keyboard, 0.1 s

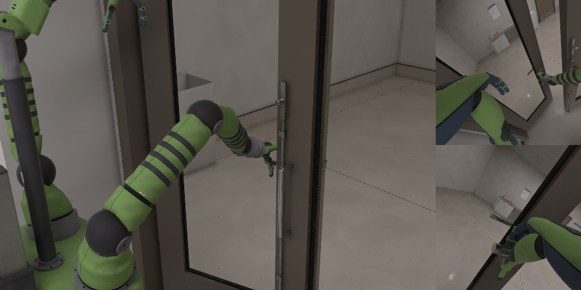R 190 889 1777, 31 91 26, 70 -41 59, 44, tips 15 11 147, 23 71 144, 6 71 144. L -310 317 1682, 0 100 0, -77 0 -64, 118, tips 15 27 141, 23 -110 144, 6 -110 144. Camera 1891, -1 40 91, 100 3 0

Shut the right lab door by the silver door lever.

R> a3 f1 s5
